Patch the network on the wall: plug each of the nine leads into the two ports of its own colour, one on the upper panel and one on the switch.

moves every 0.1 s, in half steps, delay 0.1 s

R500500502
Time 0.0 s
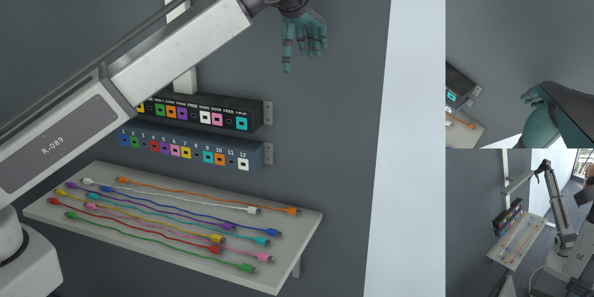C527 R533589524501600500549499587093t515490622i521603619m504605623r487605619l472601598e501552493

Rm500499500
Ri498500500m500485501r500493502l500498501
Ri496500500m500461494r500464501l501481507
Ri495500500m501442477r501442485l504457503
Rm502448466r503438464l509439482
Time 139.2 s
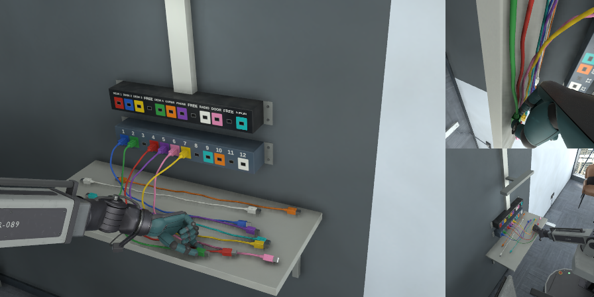C527 R470702506574551456545510589000t515541620i515565623m506535583r491531575l483531565e409659485

Rm500499496r500499496l501499496
Rm500499496r500499496l501500496
R500500500t503520490i505473491m500499496r500499496
R506484506496498502500t504523488i506470489m501499496r500499496
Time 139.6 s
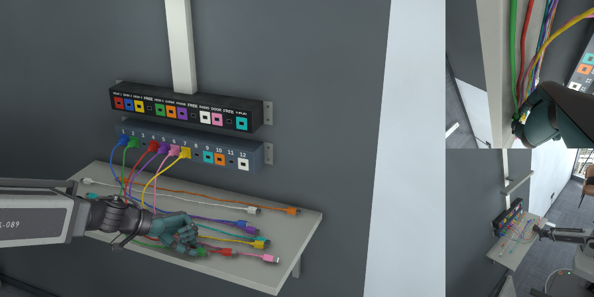C527 R470702506574551456545510589000t515541620i515565623m506534579r492529570l484530560e409659485

R511462516494494502500t504524487i506469489m501499496r500500496l500500498
R519436533492486504500m500499496r500500496
R524418547492478506500m500499496r500500496l500501499
R522414559492470506500
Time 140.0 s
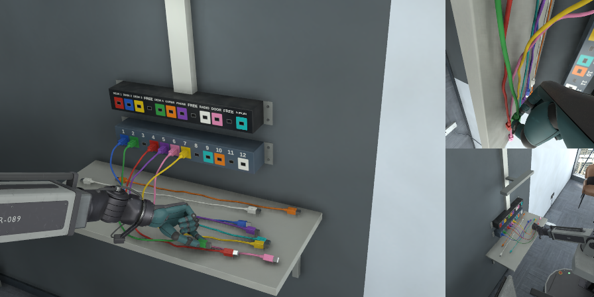C527 R472695509575551458541514590000t515541620i515564622m507533575r492529566l484530557e411652487

R514422566494466506500m500500497r500500497
R502432570498462506500
R492444572502460506500
R482454567506460506500
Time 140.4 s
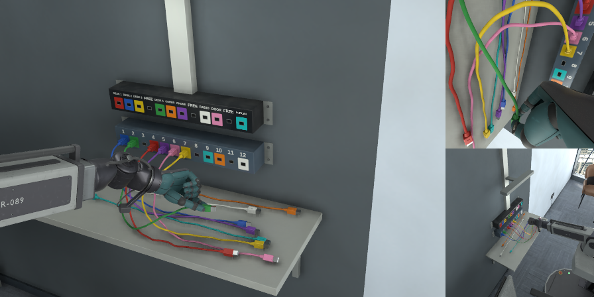C527 R474678523581553474518519596000t515540620i516563622m507532571r492529564l483531556e416637491

R478460565508462506500
R474462561508462504500
R472462559508462504500
R470460555508462506500
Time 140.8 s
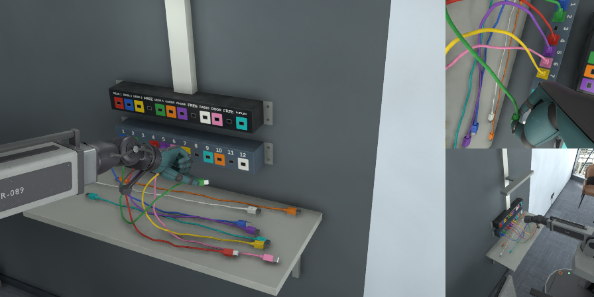C527 R470669538582557499491515598000t515540620i516563622m507532571r492529564l483531556e418629493

R468458551508460506500
R466456547508460504500
R465456545506460504500
R461454543506460504500
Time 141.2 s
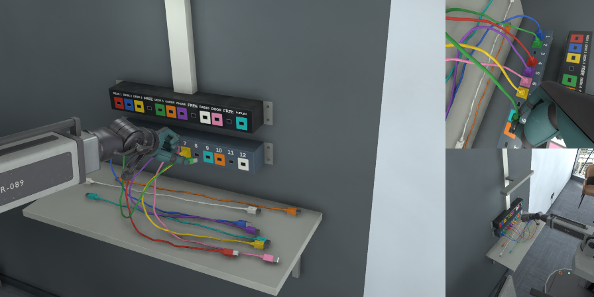C527 R463660549578558524464510593000t515540620i516563622m507532571r492529564l483531556e420622494

R459452539508460504500
R459456535508460504500
R459458535506460502500
R459460533506460502500
